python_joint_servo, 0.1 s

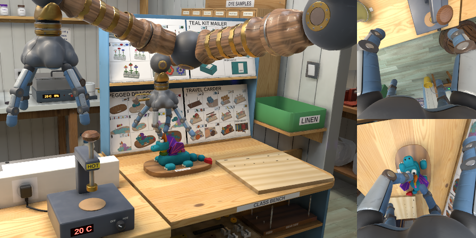R joints 30 85 -108 75 87 -75 128, 790 -202 1031, -1 -9 -100, 15 -99 8, 29, tips 0 -26 178, 135 0 166, 0 23 178, -131 0 170. L joints -24 75 70 98 -77 -111 20, 675 449 1257, 0 0 -100, 0 -100 0, 195, tips 0 110 179, 110 0 179, 0 -110 179, -110 0 179. Torso joints 523. Base. Camera -66 1056 1490, 51 -82 -26, -84 -54 4
right.servo_j([0.523, 1.486, -1.888, 1.311, 1.512, -1.312, 2.240])
right.gripper.move(0.029)
right.move_thumb(0.000, -0.026, 0.178)
right.move_index(0.135, 0.000, 0.166)
right.move_middle(0.000, 0.023, 0.178)
right.move_ring(-0.131, 0.000, 0.170)
left.servo_j([-0.416, 1.315, 1.222, 1.719, -1.349, -1.942, 0.355])
left.gripper.move(0.195)
left.move_thumb(0.000, 0.110, 0.179)
left.move_index(0.110, 0.000, 0.179)
left.move_middle(0.000, -0.110, 0.179)
left.move_ring(-0.110, 0.000, 0.179)
torso.move(0.523)
base.move(0.000, 0.000, 0.000)

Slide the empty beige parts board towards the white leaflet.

right.servo_j([0.526, 1.492, -1.882, 1.317, 1.515, -1.320, 2.242])
right.gripper.move(0.055)
right.move_thumb(0.000, -0.038, 0.179)
right.move_index(0.145, 0.000, 0.158)
right.move_middle(0.000, 0.036, 0.179)
right.move_ring(-0.143, 0.000, 0.161)
